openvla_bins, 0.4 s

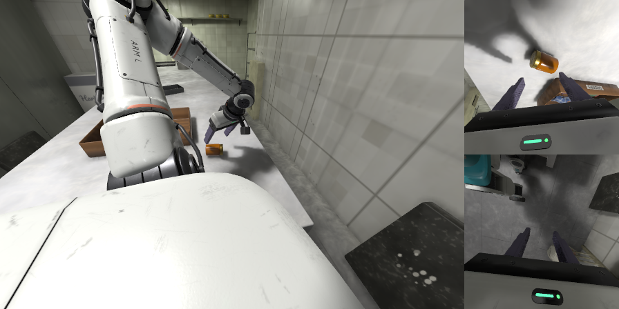R 323 413 -21, 0 79 62, 95 -19 25, 61. L -65 -77 663, -38 37 85, -77 38 -51, 93. Base. Head 72 38. Camera 442, 0 -79 -62

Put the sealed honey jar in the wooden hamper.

128 128 128 128 128 128 121 133 130 128 137 86 104 177 128 128 128 128 128
